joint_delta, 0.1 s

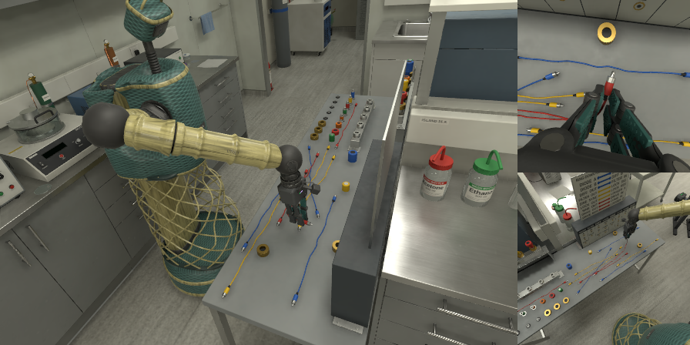R joints 140 50 25 103 -68 -59 50, 737 -433 114, 9 -1 -100, -33 -94 -2, 12. Torso joints 615. Camera 915 -1163 875, -30 74 -60, 95 28 -12

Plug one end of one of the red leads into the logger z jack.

R480526501456493497385488 T499
